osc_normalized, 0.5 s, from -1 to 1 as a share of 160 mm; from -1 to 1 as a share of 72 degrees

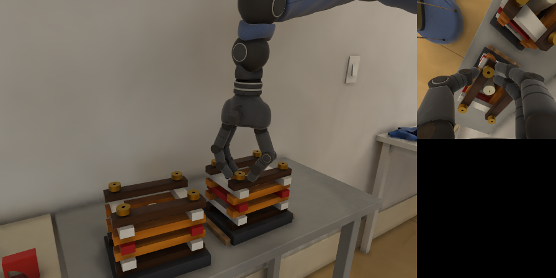R 613 -143 180, 1 1 -100, 98 19 1, 31, tips 0 -27 176, 15 27 178, -15 27 177. Base. Camera 261 379 456, 63 -72 -31, -75 -66 2

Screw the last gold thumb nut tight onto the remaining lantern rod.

[0.003, -0.003, 0.029, -0.003, -0.005, 0.356, 0.57, 0.000, 0.000, 0.000, 0.000, 0.000, 0.000, 0.000, 0.000, 0.000, 0.000, 0.000, 0.000]
